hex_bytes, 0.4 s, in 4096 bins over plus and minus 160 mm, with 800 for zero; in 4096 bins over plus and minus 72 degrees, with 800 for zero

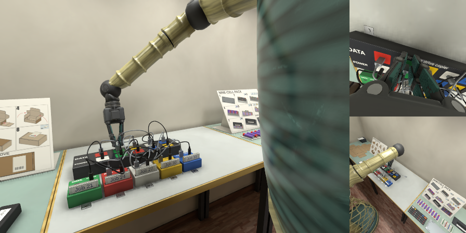R -249 242 668, 14 95 -27, 88 1 48, 15. Base. Camera 1096, 0 20 98, 100 2 0

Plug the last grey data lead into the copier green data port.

817803849800800800FFF800800800
